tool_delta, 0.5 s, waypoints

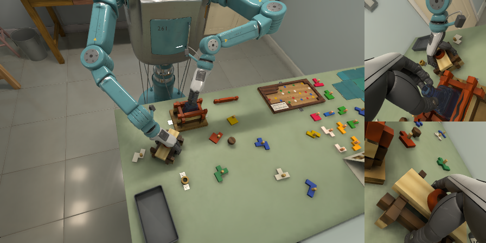R 4 742 321, 0 100 1, 92 0 -40, 79, tips 15 0 124, 24 94 125, 6 94 125. L 104 599 486, -2 100 -7, 22 7 97, 23, tips 15 -26 124, 24 -64 125, 6 -64 125. Base. Camera 761, 8 85 52, 100 -10 0

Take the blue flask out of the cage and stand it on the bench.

R500500474500500500511t500498500i500503500m500505500 L500500500500500500491t500497499i500506499m500505499 B500500500
